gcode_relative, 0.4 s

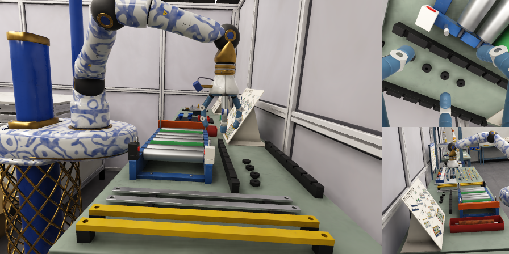R 554 -179 164, 1 0 -100, -1 100 0, 89, tips 0 -52 147, 45 26 146, -45 26 147. Base. Camera 488 -866 286, -4 98 -19, 100 5 4

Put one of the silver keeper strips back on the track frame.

G91 G1 X0.0 Y0.0 Z0.0 A0.0 B0.0 C0.0 S88.2
M100 (base) -12.4 -50.8 0.1
